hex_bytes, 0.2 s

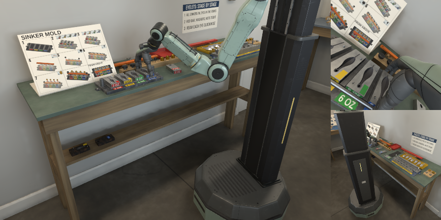R -117 517 1367, 1 100 2, -58 -1 81, 108, tips 18 -9 148, 31 117 150, 8 117 150, -13 52 67. Base. Camera 1420, 0 49 87, 100 1 0

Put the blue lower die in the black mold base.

7D97FA7288008008000218007E87F480183C7FD80086C8008007F2826800800800
